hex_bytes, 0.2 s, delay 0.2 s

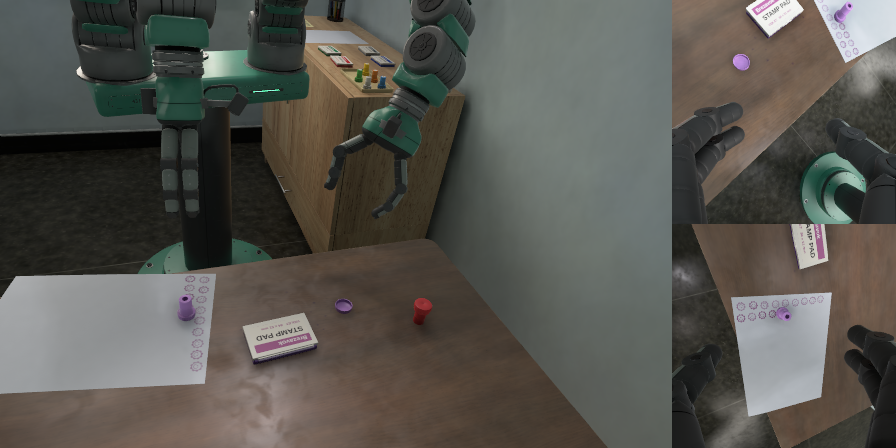R -161 337 525, 8 95 -30, 17 -31 -93, 109, tips 0 -64 146, 12 62 147, -12 62 147. L 78 380 632, -40 84 -36, -88 -25 40, 72, tips 0 46 146, 12 -43 147, -12 -43 147. Camera 519, 7 57 82, 99 -12 0

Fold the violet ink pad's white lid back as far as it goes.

9647F198876D865BDA2128008008008008008008008008008B377D9447B293C99561A800800800800800800800800800
